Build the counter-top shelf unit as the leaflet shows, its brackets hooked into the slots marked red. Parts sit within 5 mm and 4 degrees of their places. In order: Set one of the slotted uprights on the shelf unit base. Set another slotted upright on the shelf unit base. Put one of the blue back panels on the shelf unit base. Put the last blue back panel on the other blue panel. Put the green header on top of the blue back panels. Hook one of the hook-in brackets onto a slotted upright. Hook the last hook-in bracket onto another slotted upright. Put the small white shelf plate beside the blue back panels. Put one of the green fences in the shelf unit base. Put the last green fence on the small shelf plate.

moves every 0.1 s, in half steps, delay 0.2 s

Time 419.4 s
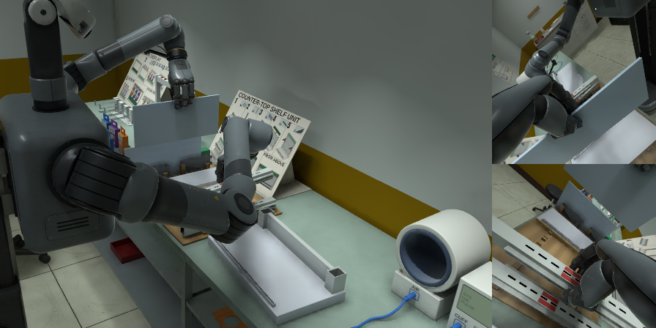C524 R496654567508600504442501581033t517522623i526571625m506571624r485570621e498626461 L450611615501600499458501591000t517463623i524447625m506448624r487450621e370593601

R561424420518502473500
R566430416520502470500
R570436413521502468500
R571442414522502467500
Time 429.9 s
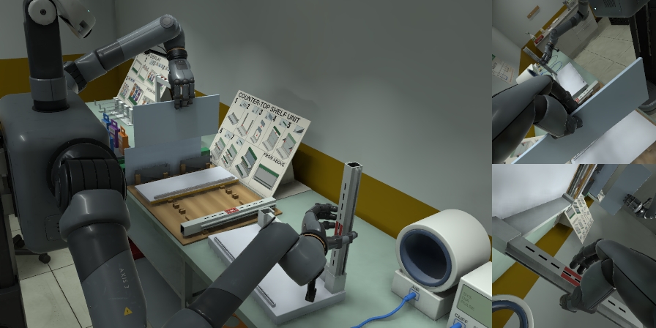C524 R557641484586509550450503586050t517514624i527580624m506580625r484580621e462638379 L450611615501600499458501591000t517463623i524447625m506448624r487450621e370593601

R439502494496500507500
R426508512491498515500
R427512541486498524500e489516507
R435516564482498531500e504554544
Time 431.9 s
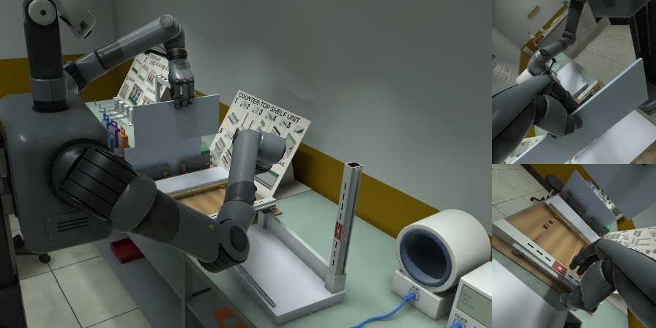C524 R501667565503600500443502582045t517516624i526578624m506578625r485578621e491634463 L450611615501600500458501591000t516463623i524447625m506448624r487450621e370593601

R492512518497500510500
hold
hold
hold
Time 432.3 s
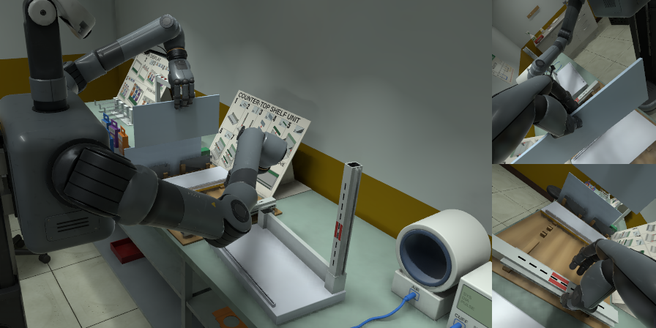C524 R499670569495600494443501582045t517516624i526578624m506578625r485578621e491629469 L450611615501600500458501591000t516463623i524447625m506448624r487450621e370594601

hold
R498506499502500501500
R495512497
R490520497502498501500
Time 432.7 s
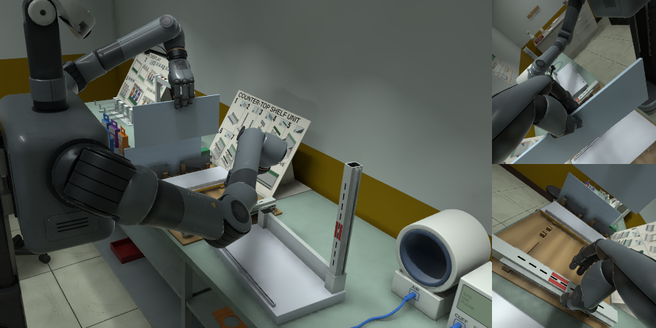C524 R498671569494600495443500582045t517516624i526578624m506578625r485578621e491630469 L450611615501600499458501591000t516463623i524447625m506448624r487450621e370594601

R490528497502498501500
R493536496
R497536498t500503500i500498500m500497500r500497500
R497532498t500508500i499492500m500491500r501491500
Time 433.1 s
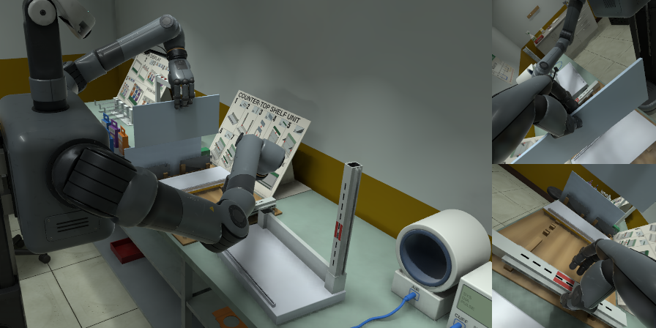C524 R497677569494600496442500581045t517516624i526578624m506577625r485578621e490632468 L450611615501600500458501591000t516463623i524447625m506448624r487450621e370594601

R498524499t500512500i499488500m500488500r501487500
R499514497t500507500i499492500m500499500r500499500
Rt501513497i500497499m500499498r500497499
Rt503527492i499491497m500496497
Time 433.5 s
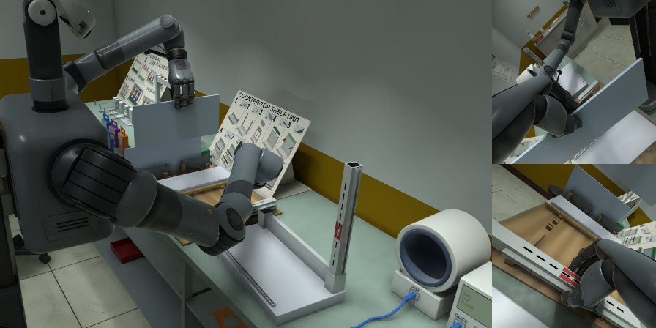C524 R496681569494600496442499581036t516519624i526571625m506572625r485572622e489634468 L450611615501600500458501591000t516463623i524447625m506448624r487450621e370594601

Rt504535487i499484495m500491497r500494498
Rt504533488i499483495
Rt504534488i498479494m500487497
hold
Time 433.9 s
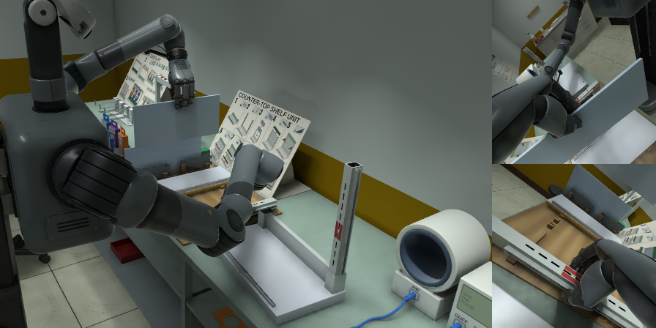C524 R496682568494600496442500581033t517523623i526573624m506573624r485572621e489634468 L450611615501600499458501591000t516463623i524447625m506448624r487450621e370594601

R500498500
hold
Lt504469485r500505497
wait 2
R500490500
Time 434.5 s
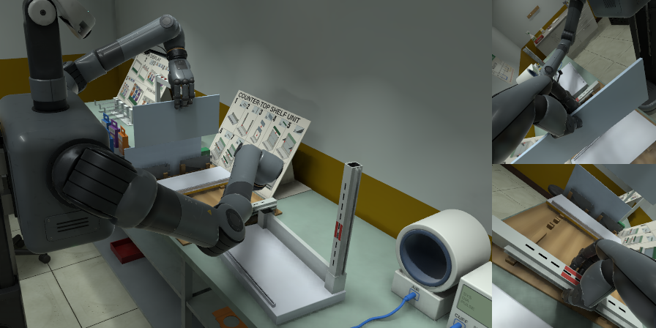C524 R496682568494600496442499581033t517523623i526572624m506572624r485572621e489634468 L450611615501600500458501591000t516463623i524447625m506447624r487449621e370594601

R500478500
R500460500501500498500
R501446498505500496500e522484487
R506424494513500482500
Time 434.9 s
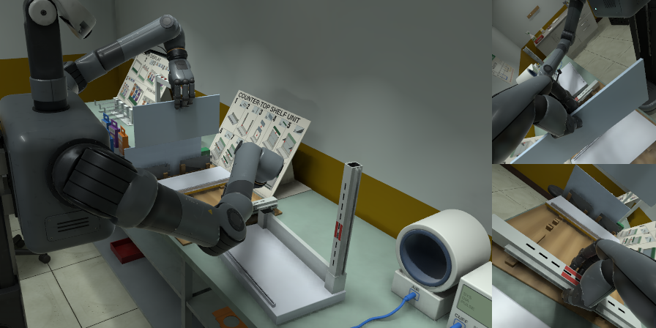C524 R497678569494600496442500581033t517523623i526572624m506572624r485572621e489633467 L450612615500600499458501591000t516463623i524447625m506447624r487449621e370594601

R512408488521502468500
R513406487527504462500
R515412486529502459500
R516412484527502458500
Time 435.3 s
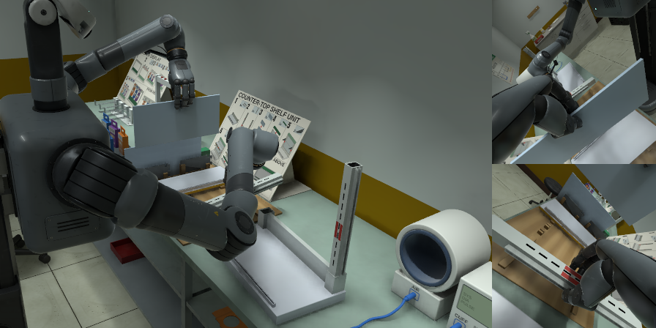C524 R500660568515598511443500582033t517523623i526572624m506572624r485572621e495632458 L450611615501600499458501591000t516463623i524447625m506447624r487449621e370594601

R517412482527502458500
R520414482528502456500
R521420480528502456500
R522428478527502458500
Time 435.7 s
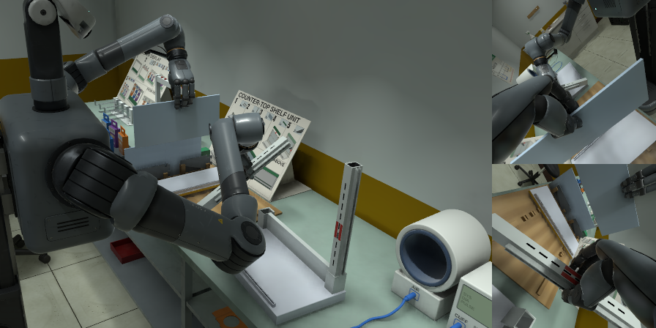C524 R506638564550581532445501583033t517523623i526572624m506572624r485571621e499632449 L450612615501600499458501591000t516463623i524447625m506447624r487449621e370594601

R522436478527504458500
R522448478528504456500
R522460478526502455500
R525474478526502455500
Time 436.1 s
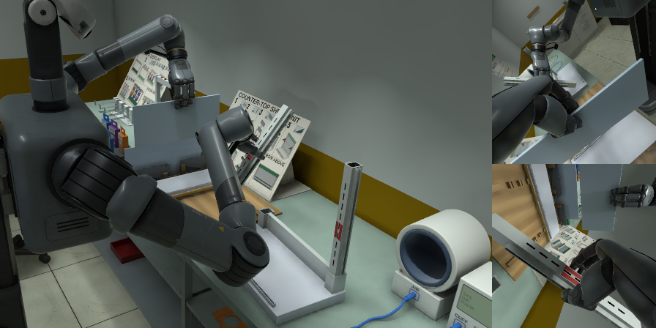C524 R512624560573552545447501585033t518523623i526572624m506571624r485571621e499634440 L450611615501600499458501591000t516463623i524447625m506447624r487449621e370594601

R524484479526504455500 Lt505469485r500504498
R522498483523504460500
R517506487519502467500t502535487m500489497
R512508491514502476500
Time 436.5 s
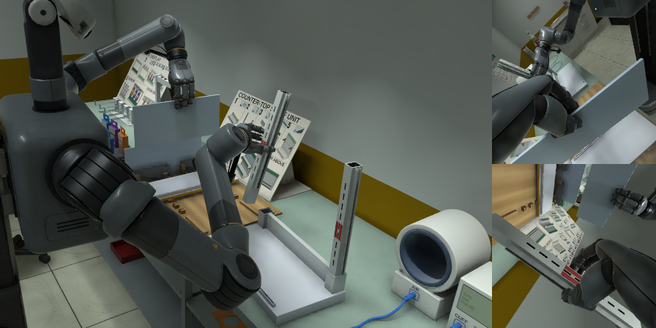C524 R517621557584522549449502586033t518523623i526572624m506571624r485571621e494641431 L450611615501600499458501591000t517463623i524447625m506447624r487449621e370594601

R508506495510502483500
R504502498
hold
hold
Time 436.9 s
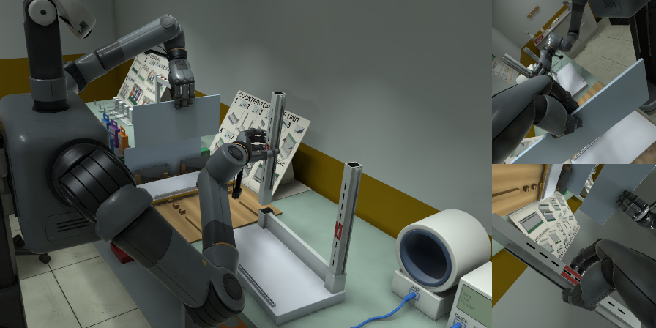C524 R520622556587507549450502587033t517523623i526572624m506571624r485571621e488646428 L450611615501600499458501591000t517462623i524447625m506447624r487449621e370594601

hold
R498504499498500496500
R497510498497500494500
R498512499497500494500
R498512499496500495500
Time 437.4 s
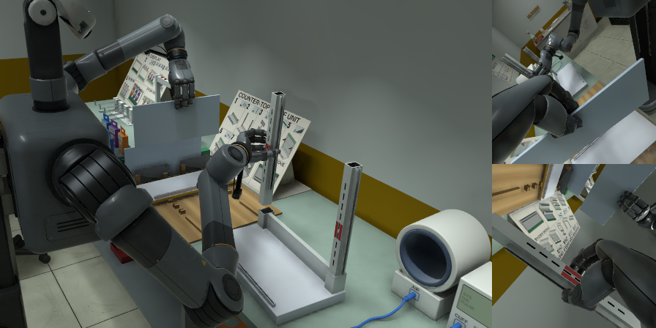C524 R519623556587506549450504587033t517523623i526572624m506572624r485571621e488647428 L450611615501600499458501591000t517462623i524447625m506447624r487449621e370594601

R498512499
R499510497
hold
hold
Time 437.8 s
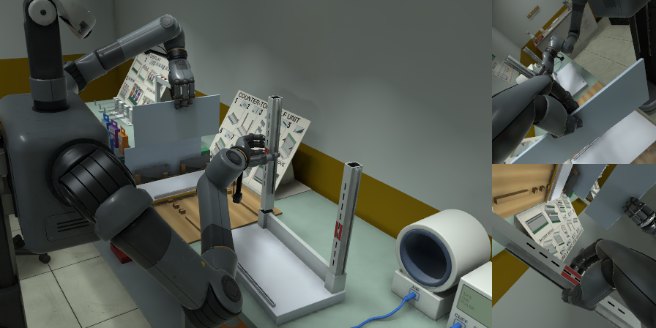C524 R519626556587505549451507587033t517523623i526572624m506572624r485571621e487647428 L450611615501600499458501591000t517462623i524447625m506447624r487449621e370594601

hold
hold
Rt501535487
R498496499
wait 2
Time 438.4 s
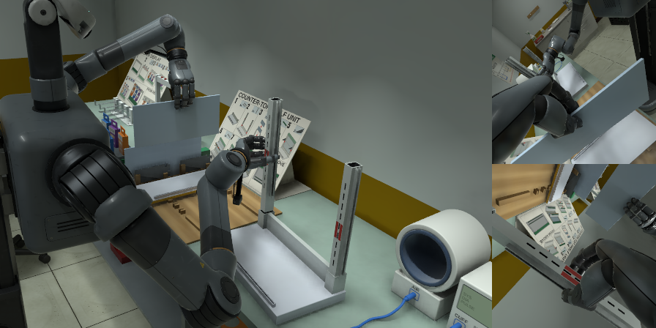C524 R519626556587505549451507587033t516523623i526572624m506572624r485572621e487647427 L450611615501600499458501591000t517462623i524447625m506447624r487449621e370594601

hold
hold
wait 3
R498498499503502499500
R498498499504502500500
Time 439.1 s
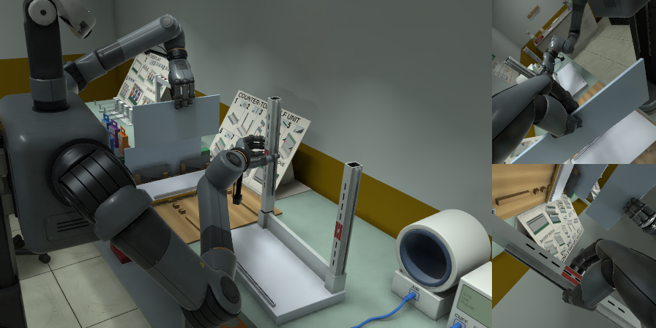C524 R519626556587505549450507587033t516523623i526572624m506572625r485572621e487647428 L450611615501600499458501591000t517462623i524447625m506447624r487449621e370594601

R499500497
R499500497502500501500
R501498498502500501500
hold
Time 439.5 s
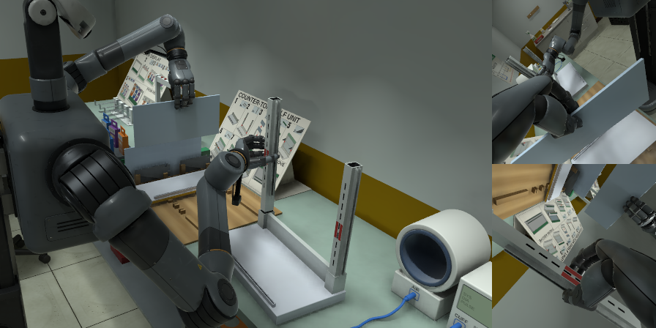C524 R519627556587505549451504587033t516523623i526572624m506572625r485572621e486649428 L450611615501600499458501591000t517462623i524447625m506447624r487449621e370594601

R498498499
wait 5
R499498497
R499500497
R499504497
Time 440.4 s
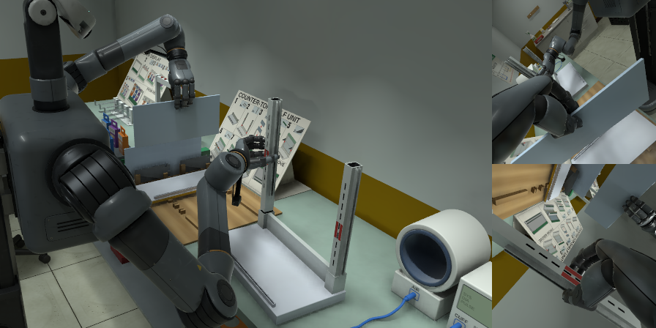C524 R519627556587505549451504587033t516523623i526572624m506572625r485572621e485649428 L450611615501600499458501591000t517462623i524447625m506447624r487449621e370594601

R498506499
R498508499
R498510499t504535487m500489497r500495499
R501510498
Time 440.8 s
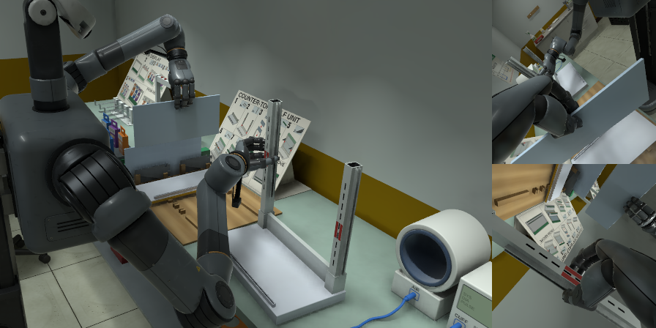C524 R519628556587505549451504587033t516523623i526572624m506572625r485572621e484650428 L450611615501600499458501591000t517462623i524447625m506447624r487449621e370594601

R501510498
R498508499
R497508498
R498508499
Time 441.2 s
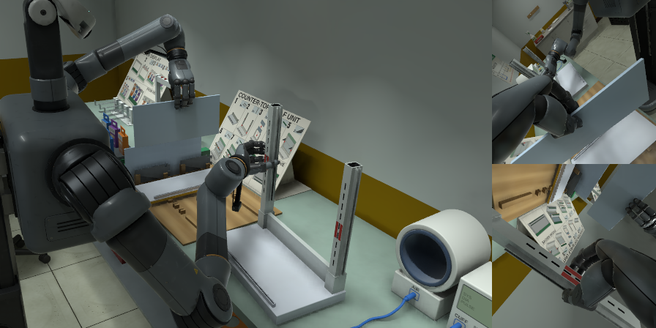C524 R519631556587505549451504587033t517523623i526572624m506572625r485572621e483651427 L450611615501600499458501591000t517462623i524447625m506447624r487449621e370594601

R499510497
R499510497
R499510497
R500508500
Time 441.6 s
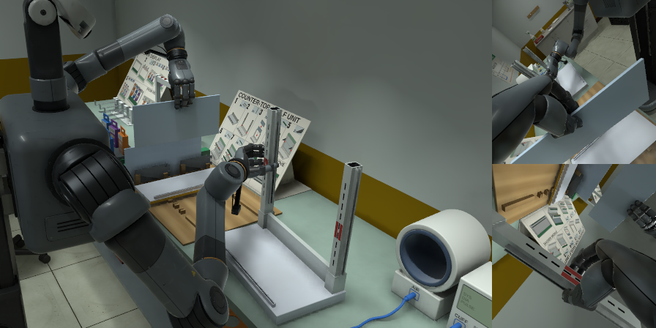C524 R519634555587505549451504587033t517523623i526572624m506572625r485572621e481652427 L450611615501600499458501591000t517462623i524447625m506447624r487449621e370594601

R500508500
R498508499
R498508499
R498510499
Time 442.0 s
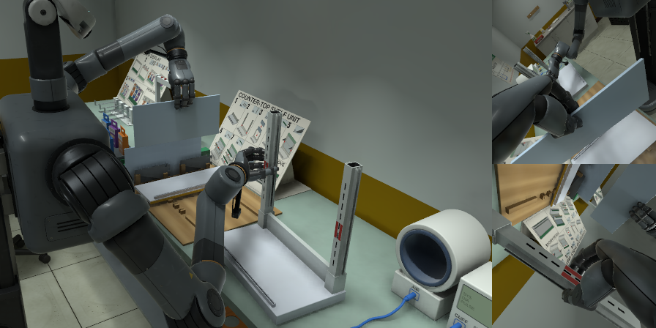C524 R519636556587505549451504587033t517523623i526572624m506572625r485572621e480653427 L450611615501600499458501591000t517462623i524447625m506447624r487449621e370594601

R499510497
R499508497
R498508499
R498510499
